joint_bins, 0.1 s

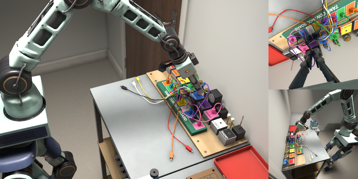R joints 1 36 -6 95 3 19 0, 693 -73 148, 49 -9 -87, 14 99 -2, 11. Torso joints 398. Base. Camera 159 -909 1009, 22 71 -67, 95 -30 0

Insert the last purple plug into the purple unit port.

130 134 130 127 130 117 128 0 128 128 128 128
